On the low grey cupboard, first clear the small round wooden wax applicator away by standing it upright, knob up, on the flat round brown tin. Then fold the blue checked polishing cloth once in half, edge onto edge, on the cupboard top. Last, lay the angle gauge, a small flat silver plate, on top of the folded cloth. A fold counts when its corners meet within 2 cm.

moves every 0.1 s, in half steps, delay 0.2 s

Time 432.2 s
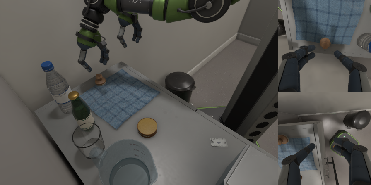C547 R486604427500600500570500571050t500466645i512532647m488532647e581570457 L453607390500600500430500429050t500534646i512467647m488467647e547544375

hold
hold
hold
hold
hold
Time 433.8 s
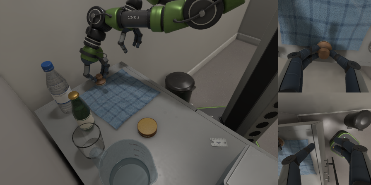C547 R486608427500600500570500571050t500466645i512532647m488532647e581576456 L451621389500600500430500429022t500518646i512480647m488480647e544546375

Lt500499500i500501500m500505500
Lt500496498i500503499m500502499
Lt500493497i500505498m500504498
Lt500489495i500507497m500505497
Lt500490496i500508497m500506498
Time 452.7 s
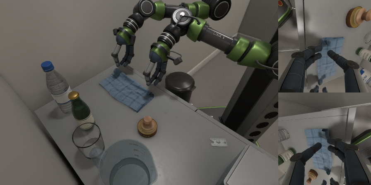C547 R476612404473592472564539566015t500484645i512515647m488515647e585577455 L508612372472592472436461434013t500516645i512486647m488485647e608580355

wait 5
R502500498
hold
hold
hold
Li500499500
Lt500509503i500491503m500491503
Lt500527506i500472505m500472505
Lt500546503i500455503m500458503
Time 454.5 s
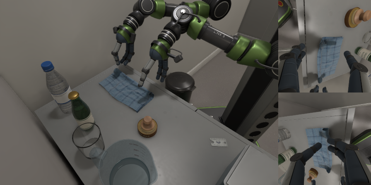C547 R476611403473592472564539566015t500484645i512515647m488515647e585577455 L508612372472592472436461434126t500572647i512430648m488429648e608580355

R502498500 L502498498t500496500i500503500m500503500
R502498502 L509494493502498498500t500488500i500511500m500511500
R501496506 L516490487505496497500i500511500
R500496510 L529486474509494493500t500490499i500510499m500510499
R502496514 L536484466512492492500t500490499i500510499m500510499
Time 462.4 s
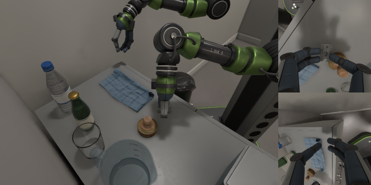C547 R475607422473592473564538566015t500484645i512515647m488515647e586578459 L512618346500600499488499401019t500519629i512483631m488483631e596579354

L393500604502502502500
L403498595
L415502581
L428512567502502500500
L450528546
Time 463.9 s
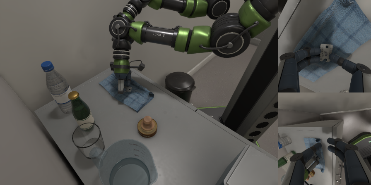C547 R475607422473592472564539566015t500484645i512515647m488515647e587578460 L481627376500600500487500401019t500519629i512483631m488483631e565566367

L502498500t500497498i500503499m500502499
Lt500499500i500501500m500501500
Lt500501500i500499500m500499500
Lt500502500i500498500m500498500
Lt500504500i500496500m500496500
Lt500506500i500493500m500493500
Li500494499
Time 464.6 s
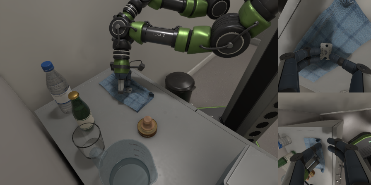C547 R475607422473592472564539566015t500484645i512515647m488515647e586578460 L481627376500600500487500401021t500520629i512482631m488482631e565566367

Lm500496499
hold
hold
L502496498
L502482498
L502464498
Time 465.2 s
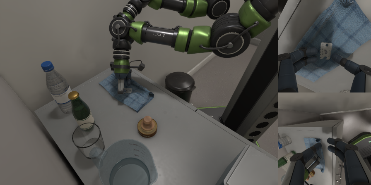C547 R475607422473592472564539566015t500484645i512515647m488515647e586578460 L481627376500600500487500401033t500525629i512476630m488476631e565566367

L503440496
L506424489
L514414466
L522414443
L527420434
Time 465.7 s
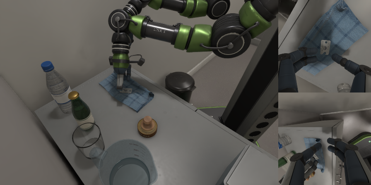C547 R475607422473592472564539566015t500484645i512515647m488515647e587578460 L481615374500600500487500401033t500525629i512476630m488476630e566567366

L527428438500502500500
L524440453
L519454469500500500500
L513472486
L507486495
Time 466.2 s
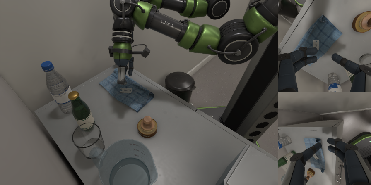C547 R476607422473592472564539566015t500484645i512515647m488515647e586578460 L485602363500600501486501401033t500525629i512476630m488476630e570569362

hold
hold
hold
hold
hold
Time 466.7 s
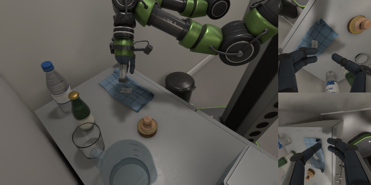C547 R475607422473592472564539566015t500484645i512515647m488515647e586578460 L486600362500600501487501401033t500525629i512476630m488476630e570569362

hold
hold
hold
hold
hold
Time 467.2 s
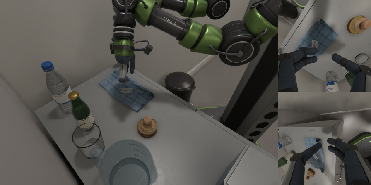C547 R475607422473592472564539566015t500484645i512515647m488515647e586578460 L486600362500600501487501401033t500525629i512476630m488476630e570569362

done
